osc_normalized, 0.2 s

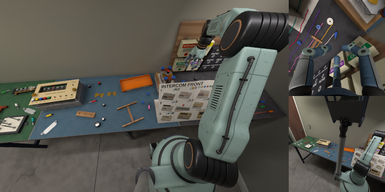R 564 -196 198, -1 1 -100, 97 22 -1, 32, tips 0 -24 146, 21 12 146, -21 12 147. Base. Head -5 60. Camera 35 204 713, 50 -4 -87, -9 -100 0

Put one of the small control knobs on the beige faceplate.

[0.000, -0.270, -0.250, 0.010, 0.010, 0.111, 0.55, 0.000, 0.000, 0.000, 0.000, 0.000, 0.000, 0.000, 0.000, 0.000, 0.000, 0.000, 0.000, 0.000, 0.000]
